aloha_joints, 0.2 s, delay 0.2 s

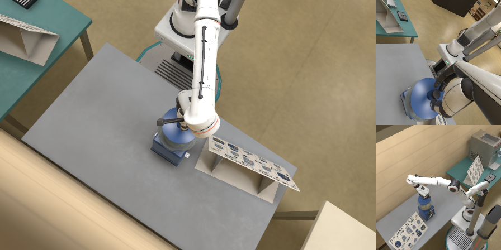R joints -30 28 71 -53 137 125, 533 246 1166, 15 11 -98, -83 -53 -18, 37, tips 20 37 176, 34 95 177, 8 94 177, -15 60 81, -31 58 74. Torso joints 591. Base. Camera 898 313 2263, -31 -3 -95, -52 84 14
[-0.520, 0.495, 1.233, -0.917, 2.394, 2.184, 0.27, 0.020, 0.037, 0.176, 0.034, 0.095, 0.177, 0.008, 0.094, 0.177, -0.015, 0.060, 0.081, -0.031, 0.058, 0.074, 0.591, 0.000, 0.000, 0.000]

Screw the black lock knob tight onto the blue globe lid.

[-0.622, 0.354, 1.441, -1.037, 2.051, 1.624, 0.32, 0.021, 0.034, 0.177, 0.034, 0.098, 0.177, 0.009, 0.098, 0.178, -0.015, 0.059, 0.090, -0.030, 0.056, 0.080, 0.591, 0.000, 0.000, 0.000]
